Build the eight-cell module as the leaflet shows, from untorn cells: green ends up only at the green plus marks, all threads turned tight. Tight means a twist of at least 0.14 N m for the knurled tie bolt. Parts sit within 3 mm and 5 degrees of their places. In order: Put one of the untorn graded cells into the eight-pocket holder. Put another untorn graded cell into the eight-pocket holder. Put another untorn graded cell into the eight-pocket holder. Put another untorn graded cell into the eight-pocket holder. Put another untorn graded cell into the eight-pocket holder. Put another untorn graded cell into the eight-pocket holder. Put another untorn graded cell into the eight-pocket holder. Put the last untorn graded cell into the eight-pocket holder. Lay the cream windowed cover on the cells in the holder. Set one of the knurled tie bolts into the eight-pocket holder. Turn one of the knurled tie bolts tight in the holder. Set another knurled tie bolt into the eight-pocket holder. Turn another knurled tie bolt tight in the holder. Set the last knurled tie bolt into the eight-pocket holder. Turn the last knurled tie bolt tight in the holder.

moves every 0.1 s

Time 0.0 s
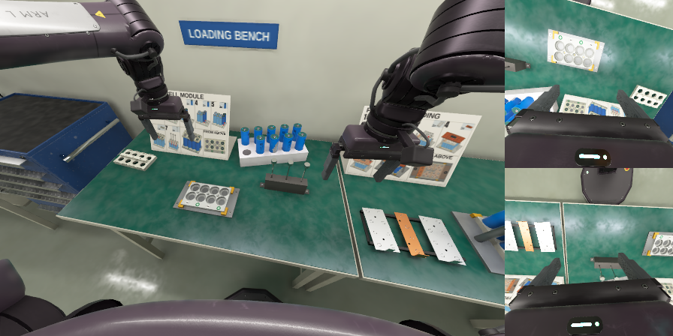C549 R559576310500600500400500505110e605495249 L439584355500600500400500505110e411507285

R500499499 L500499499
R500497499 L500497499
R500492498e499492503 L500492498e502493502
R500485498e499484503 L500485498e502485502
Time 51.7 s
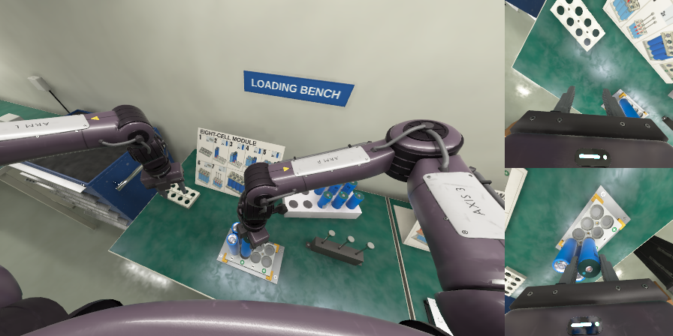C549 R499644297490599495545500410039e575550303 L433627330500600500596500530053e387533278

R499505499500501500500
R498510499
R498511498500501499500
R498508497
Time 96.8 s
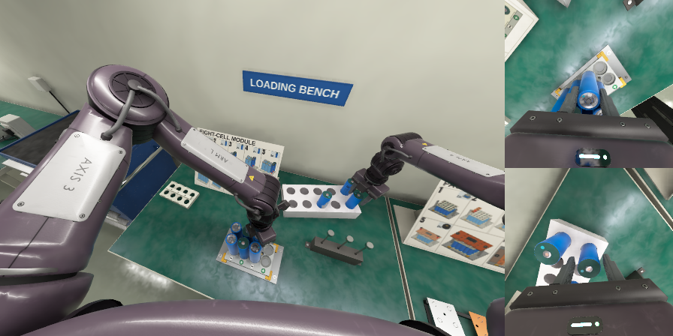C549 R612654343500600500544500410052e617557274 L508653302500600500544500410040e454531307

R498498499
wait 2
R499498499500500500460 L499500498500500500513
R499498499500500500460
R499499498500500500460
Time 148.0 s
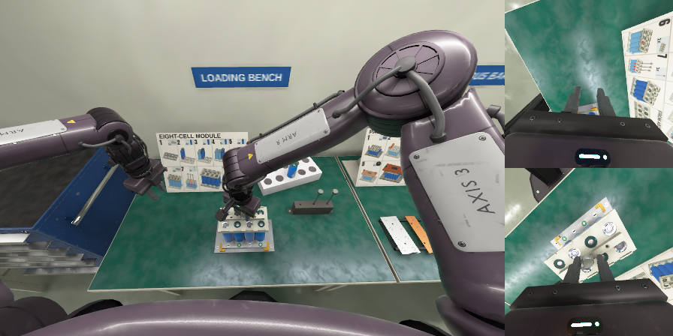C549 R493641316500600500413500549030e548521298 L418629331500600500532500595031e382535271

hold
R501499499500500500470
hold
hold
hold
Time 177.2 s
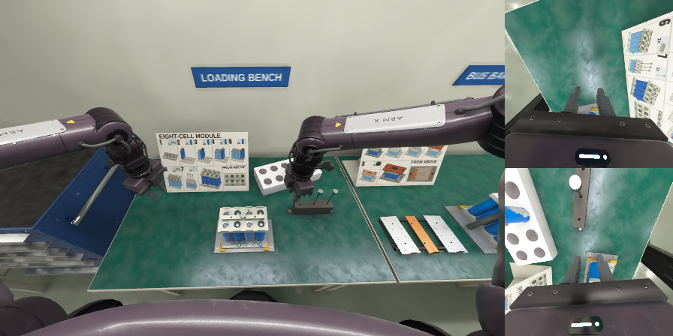C549 R542633333500600500532500405030e594527292 L418629331500600500532500595031e382535271

R547504514500456500500e525516490
R547503515501463500500e521514490
R545502514501473500500e517512491
R539502512500485499500e511509494
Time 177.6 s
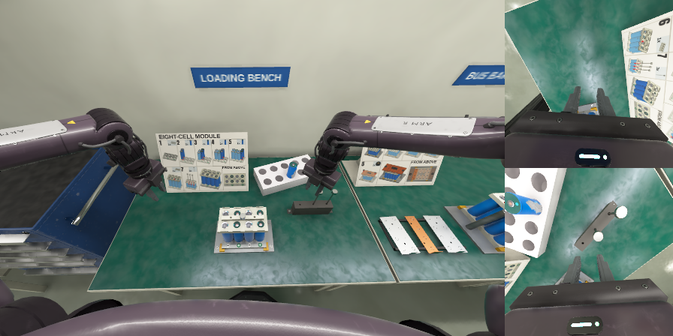C549 R562635340499600500577501436030e604533287 L417629331500600500532500595031e381535270

R531501509e508510496
R517500505e505509498
R506500501e501503500
hold
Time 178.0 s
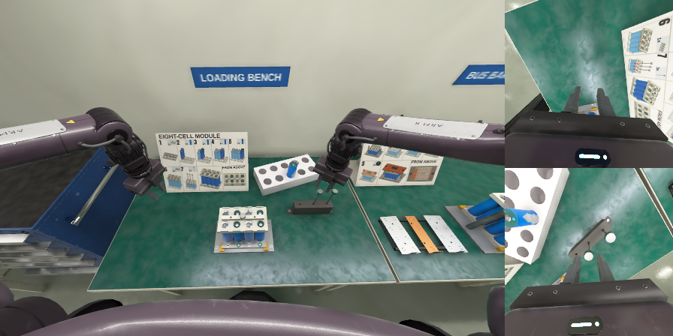C549 R570635343500600500580500440030e607536285 L417629331500600500532500595031e381535270

hold
hold
hold
hold
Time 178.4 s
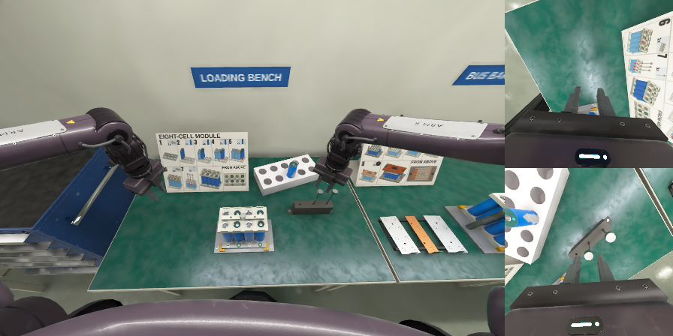C549 R570636343500600500580500439030e607536285 L418629331500600500532500595031e381535271

R500504498
R499509498
R499512498
R500512498
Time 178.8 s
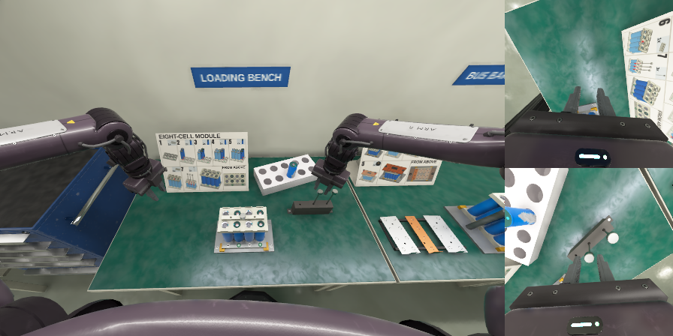C549 R570640343500600500580500439030e606537286 L418629331500600500532500595031e381535271

R501511498
R501509499
hold
hold
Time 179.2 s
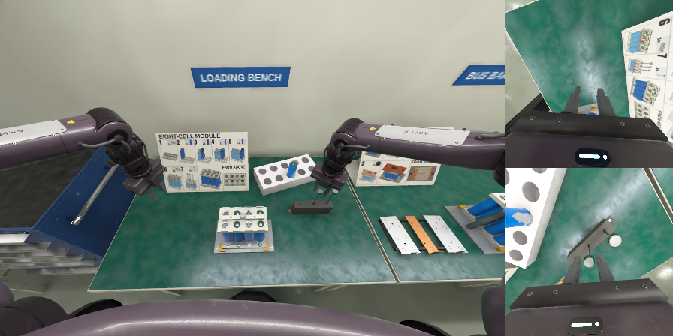C549 R570643343500600500580500439030e606539287 L418629331500600500532500595031e381535271

hold
R500500498500500501470
hold
hold
R501499499
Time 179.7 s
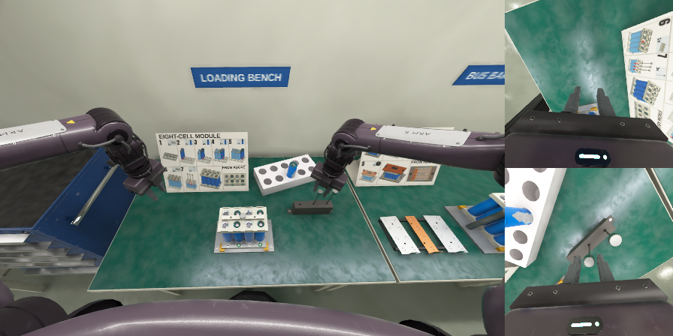C549 R570643343499600500580500440030e606539287 L418629331500600500532500595031e381535271

hold
hold
hold
hold
R500491498
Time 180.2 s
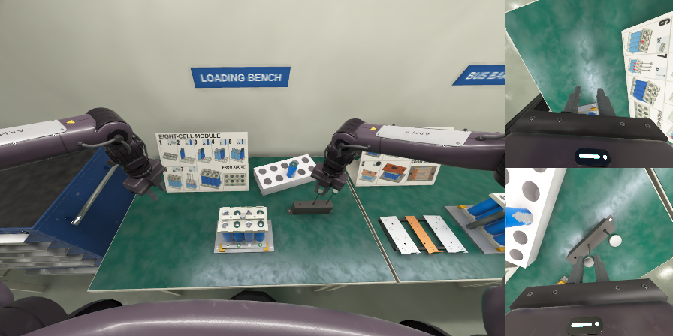C549 R570643343499600500580500439019e606539286 L418629331500600500532500595031e381535270

R500478498
R501465499
R501458499
R500456498500494499500
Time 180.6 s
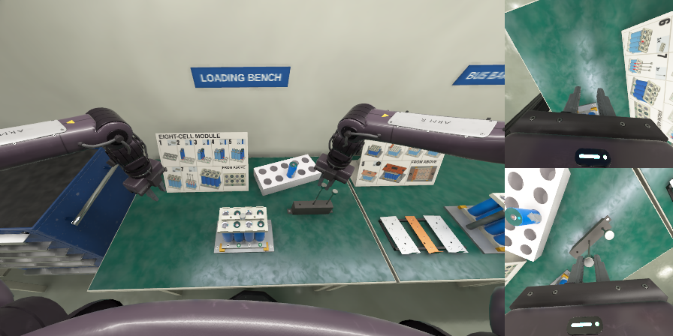C549 R570632343499600500580501439019e608534283 L418629331500600500532500595031e381535270

R500455498500483499500e496476495
R494457497500471500500e493475496
R485461495500461500500e490477499
R475470491500455500500e486480502
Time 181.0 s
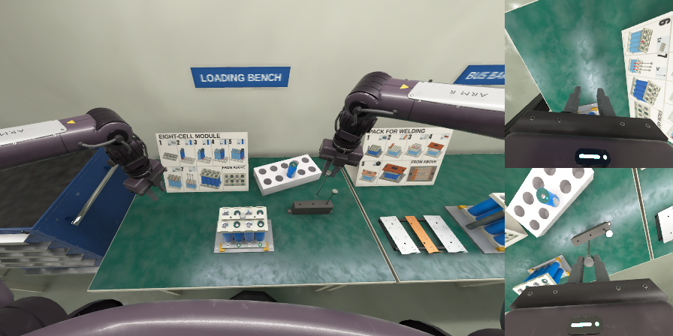C549 R567611342500600500597500477019e606523281 L418629331500600500532500595031e381535271

R466480488500454500500e483484506
R460489487500453500500e480486509
R458492487500453500500
R459493486500453500500
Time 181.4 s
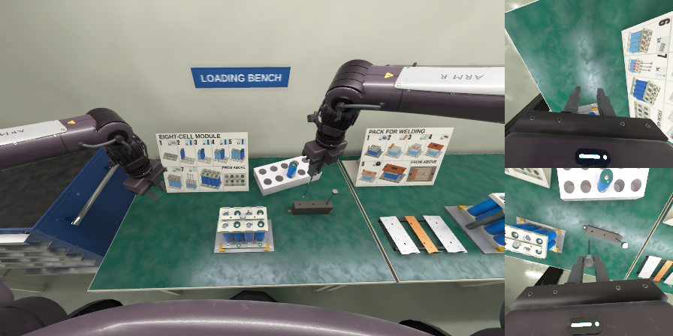C549 R550605337500600500589500546019e599516283 L418629331500600500532500595031e382535271

R459492486500453501500
R459493486500453501500
R459493486500453500500e471486507
R459493486500453500500e468485506
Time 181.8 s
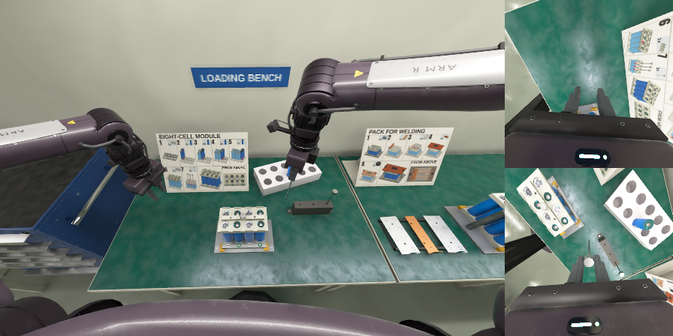C549 R531602331500600500535500594019e588511286 L418629331500600500532500595031e381535271

R459493486500454500500
R459493486500453501500
R460493486500453501500
R460492486500453500500
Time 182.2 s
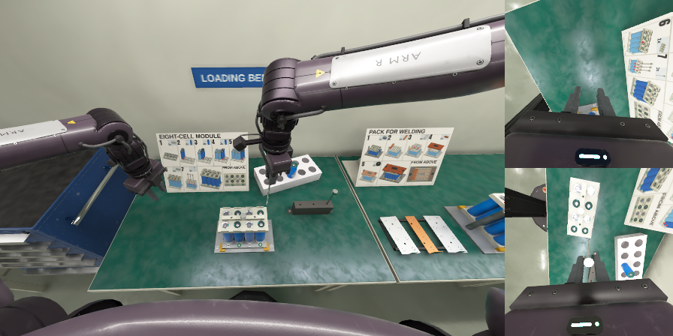C549 R513599326500600500465500594019e575505287 L418629331500600500532500595031e382535271

R460492486500454500500
R459493486500458500500
R459493486500466501500
R462495487500478501500
